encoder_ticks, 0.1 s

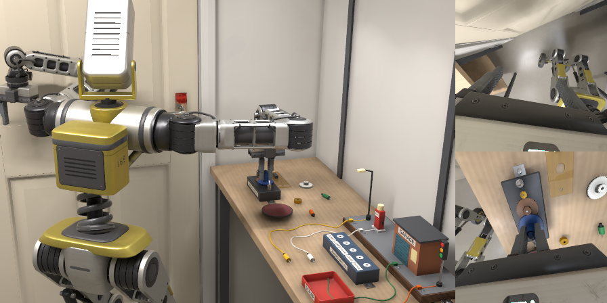R joints 87 69 -93 104 -92 85 1, 421 -345 68, 0 0 -100, 55 -83 0, 15. L joints 100 -15 58 138 -123 -104 -131, 169 384 245, 0 0 -100, 0 -100 0, 110. Torso joints 359. Base. Camera -1456 -842 846, 89 30 -34, 32 -95 1
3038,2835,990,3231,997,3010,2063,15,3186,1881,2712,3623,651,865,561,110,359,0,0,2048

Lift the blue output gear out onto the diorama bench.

3041,2835,993,3232,1000,3015,2063,0,3186,1881,2712,3623,651,865,560,110,359,0,0,2048
